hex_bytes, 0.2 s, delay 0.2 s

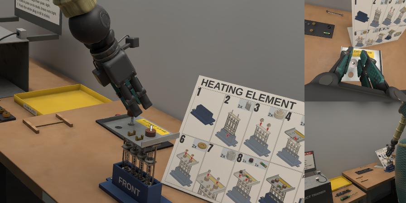R 1 411 1120, 49 83 27, 48 0 -88, 23. Camera 646, 3 34 94, 100 -9 0

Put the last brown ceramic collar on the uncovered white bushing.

7B37FD871800800800D94
